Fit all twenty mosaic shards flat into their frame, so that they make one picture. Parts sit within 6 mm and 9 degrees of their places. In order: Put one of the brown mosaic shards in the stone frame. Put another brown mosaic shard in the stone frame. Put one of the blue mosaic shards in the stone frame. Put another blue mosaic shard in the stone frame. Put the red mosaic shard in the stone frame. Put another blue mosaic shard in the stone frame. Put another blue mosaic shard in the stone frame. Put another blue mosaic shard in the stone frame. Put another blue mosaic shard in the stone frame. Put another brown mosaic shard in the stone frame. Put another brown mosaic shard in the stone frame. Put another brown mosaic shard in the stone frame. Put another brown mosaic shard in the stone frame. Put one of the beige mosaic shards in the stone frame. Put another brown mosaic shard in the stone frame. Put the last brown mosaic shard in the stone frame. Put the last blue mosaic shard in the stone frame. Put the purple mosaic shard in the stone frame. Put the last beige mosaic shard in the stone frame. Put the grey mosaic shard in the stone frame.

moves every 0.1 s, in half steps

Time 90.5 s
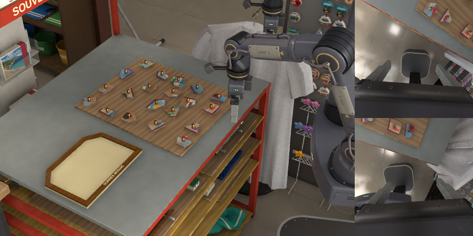C539 R577756662500600500516500599110e653677661 L542765583500600500516500599110e595679532

R502498499 L502498499
B501500503
B503499509
R501500497 L501500497 B505498518
B507497527
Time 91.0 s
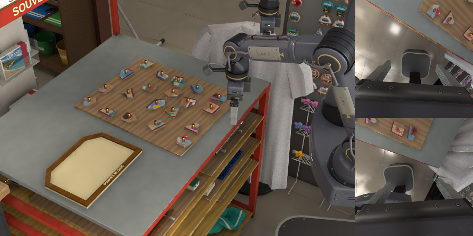C539 R573756660500600500512500599110e650677662 L541765579500600500513500599110e596679531

B510496537
B513496545
B515495552
B517495558
B519494565
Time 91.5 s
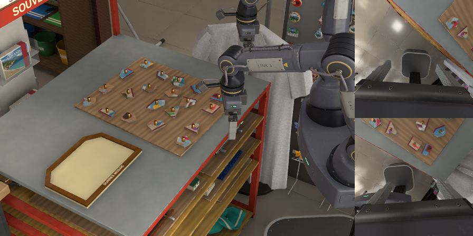C539 R552756647500600500493500600110e628677663 L535765561500600500493500600110e599679525

B520494570
B521494575
B522494578
B523493580
B523493579
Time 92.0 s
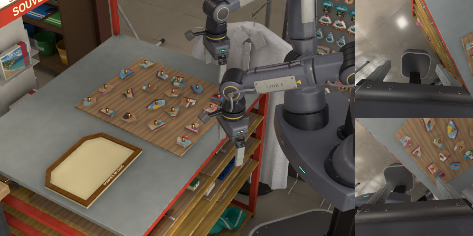C539 R525756619500600500464500593110e595677657 L535765532500600500464500593110e605679516

B523493580
B522493578
B522493577
B521494574
B519494569
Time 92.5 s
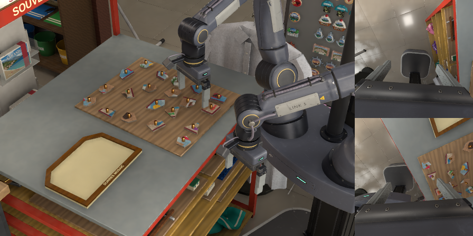C539 R508756585500600500439500579110e563677641 L542765505500600500439500579110e615679510

B518495564
B517495558
B514495550
B512496544
B510497535
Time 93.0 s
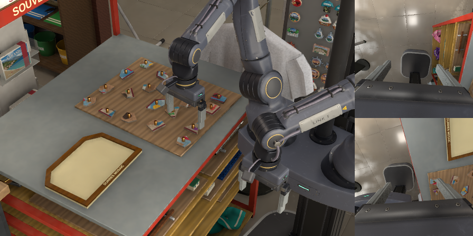C539 R503756559500600500424500565110e544677625 L552765488500600500424500565110e623679507

B508497527
B505498518
B502499508
hold
hold
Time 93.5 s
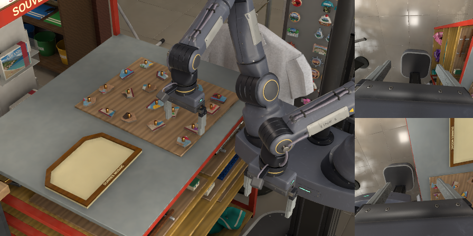C539 R502756554500600500421500562110e540677619 L555765484500600500422500562110e625679507

hold
hold
E496500
E478501
E449504
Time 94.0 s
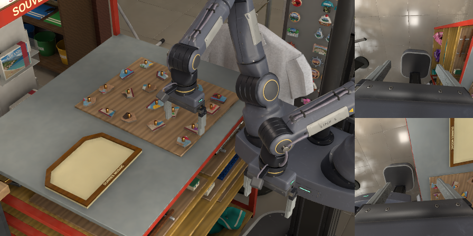C539 R502756554500600500421500562110e539677619 L554765484500600500422500562110e625679507

E415506
E386508
E368509
E363509
E374509
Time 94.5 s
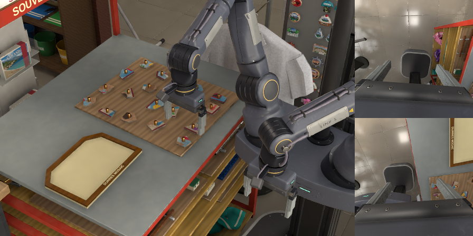C539 R502756554500600500421500562110e539677619 L554765484500600500422500562110e625679507

E397507
E431505
hold
hold
hold
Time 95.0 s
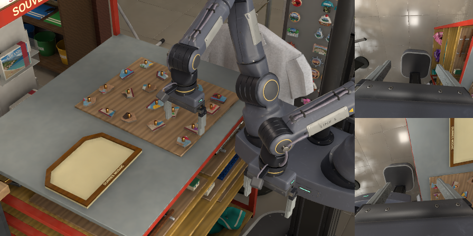C539 R502756554500600500421500562110e539677619 L554765484500600500422500562110e625679507

hold
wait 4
R498500507500504500500
R492504517499508498500
R487508527499512496500
R481512536501516496500
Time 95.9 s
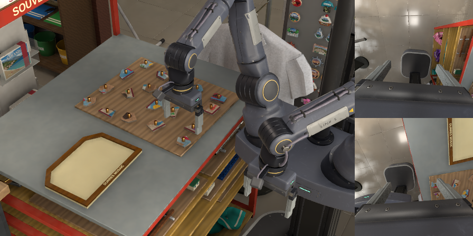C539 R500757557502600500425501566110e540677620 L554765484500600500422500562110e625679507

R478514548501522496500
R477516557498526494500
R473518568498530494500
R476520575500534494500e520496498
R476520586500538494500e524494495
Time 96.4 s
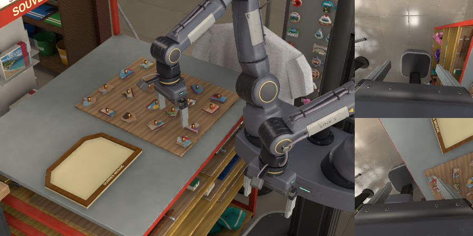C539 R493763573508600498445506583110e545676621 L554765484500600500422500562110e625679507

R482520590500540494500e524494495
R488520597499542496500e526494495
R493518602501544498500e526494490
R501516608501546498500e527492484
R509514606502546499500e526492480
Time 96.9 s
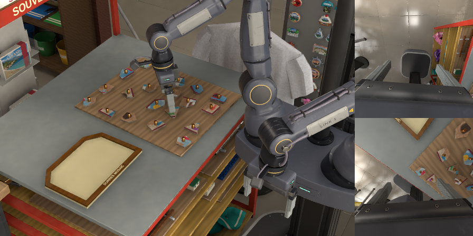C539 R490768600511599494483508598110e552674619 L554765484500600500422500562110e625679507

R517510603502546501500e526492476
R524506599504546501500e523494473
R532504597505544503500e520494469
R536502592505542503500e515494467
R538498583505540505500e512494468
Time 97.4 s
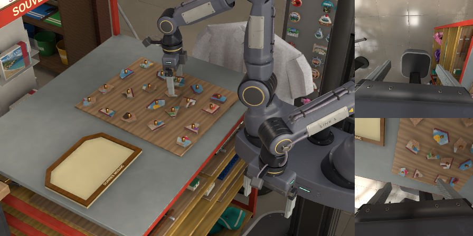C539 R496770627506600493526505597110e557673611 L554765484500600500422500562110e624679507

R540496576507538504500e510496468
R539494566507532504500e506498469
R539494556507528502500e503498472
R534494547507524502500e500498477
R527494536505518503500e498500480
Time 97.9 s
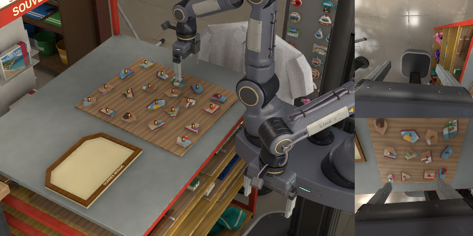C539 R506769644501600498553501585110e559672603 L554765484500600500422500562110e624679507

R522494527503514503500e499500484
R517496516502510501500
R511498509
hold
hold
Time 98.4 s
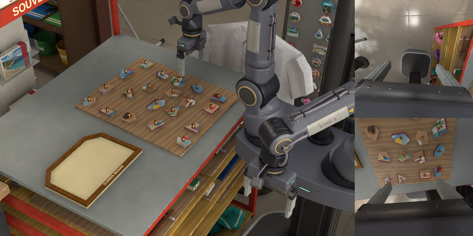C539 R509769648500600500560500580110e559672601 L554765484500600500422500562110e624679507

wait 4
R504498501
hold
hold
hold
R503514497
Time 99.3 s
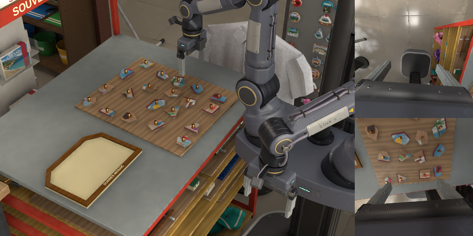C539 R509768648500600500559500580110e559672601 L554765484500600500422500562110e624679507

R504534493
R504558486
R507578481502498499500
R509588479
R509590479500498500500
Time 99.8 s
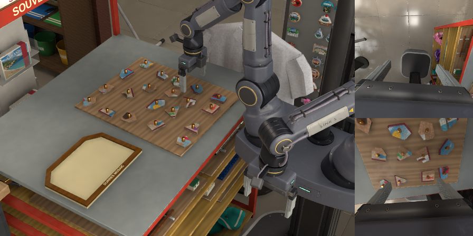C539 R510786644501600501559499581110e552672607 L554765484500600500422500562110e624679507

R507580481
R506566484
R506542490501498502500
R505522495
R504508499
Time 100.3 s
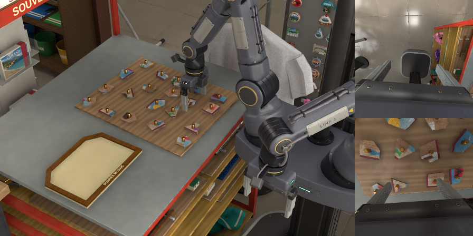C539 R511802640500600500557500582110e542675615 L554765484500600500422500562110e624679507

hold
hold
hold
R488498510
R471498521
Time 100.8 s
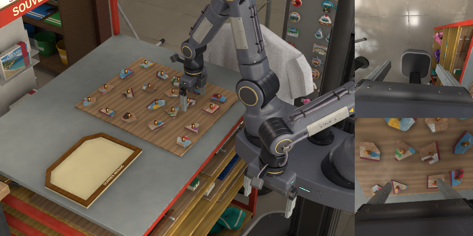C539 R510802641500600501557500582110e541676616 L555765484500600500422500562110e624679507

R450500537
R434500548
R436498547
R445498541
R464498527
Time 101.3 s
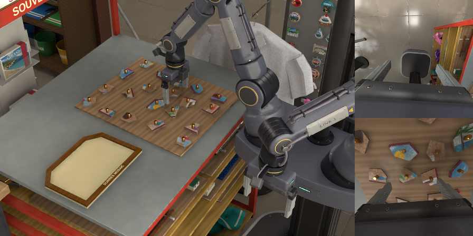C539 R493802653500600500557500582110e532680623 L554765484500600500422500562110e624679507

R480498516
R494498508
hold
hold
hold
hold
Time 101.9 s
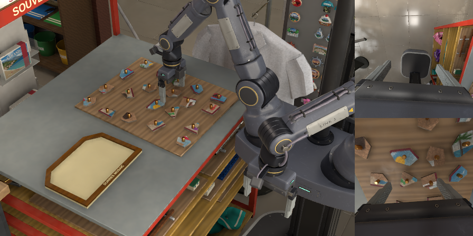C539 R492802654500600500557500582110e530681624 L554765484500600500422500562110e624679507

R490498509
R472498520
R450498537e473522528
R434498548
R436500547
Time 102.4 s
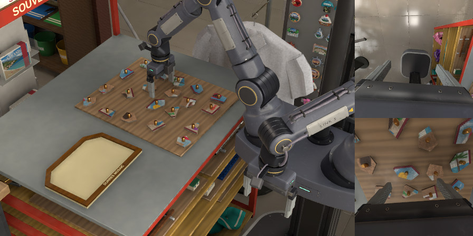C539 R479802663500600500557500582110e524686630 L554765484500600500422500562110e624679507

R445498541
R464498529
R482498516
R493498506
hold
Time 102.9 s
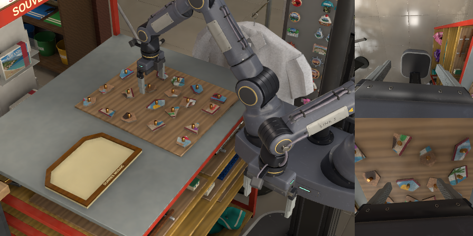C539 R472802668500600500557500582110e519691633 L554765484500600500422500562110e624679507

hold
R488498510
R471498523
R452498536
R436498547
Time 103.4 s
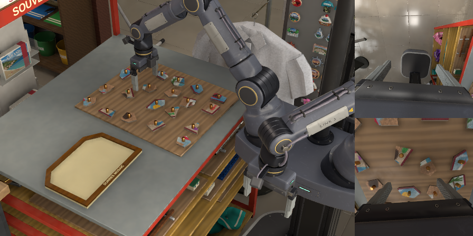C539 R463802674500600500557500582110e515695636 L554765484500600500422500562110e624679507

R434498548
R445498541
R464498527
R482498516
R493498506
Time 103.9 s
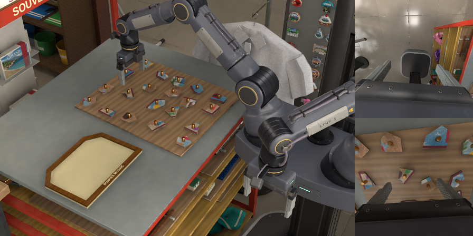C539 R452802682500600500557500582110e508705641 L554765484500600500422500562110e625679507

hold
hold
R502498501
R501498502
R490498509
R474498520501500502500
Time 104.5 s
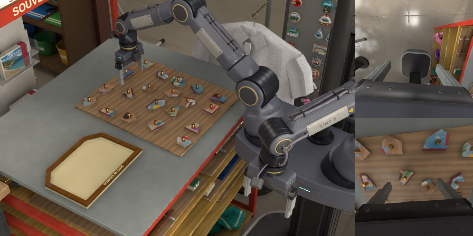C539 R450802683500600500557500582110e507706642 L554765484500600500422500562110e624679507

R454498536503500503500
R438496547504500505500
R438496545
R447498540503500503500
R464498527503500503500
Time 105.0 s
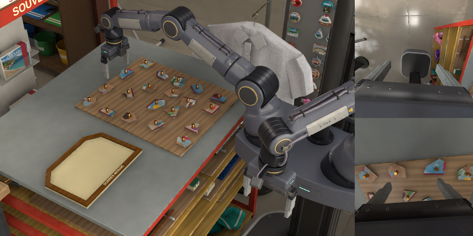C539 R435802694497600503557499582110e499723647 L554765484500600500422500562110e625679507

R482496516501500504500
hold
R501498502
hold
hold
R517498493500500500460
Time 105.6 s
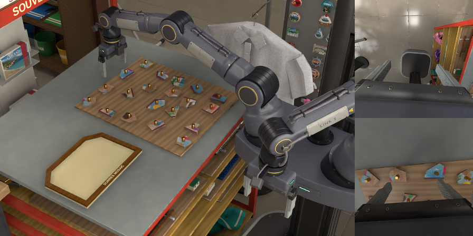C539 R433802695496600503557500582110e497728648 L554765484500600500422500562110e625679506

R535498486500500500460
R561498474500498500460
R581500463500498500460e548412484
R592500457499498498460
R596502456499498498460
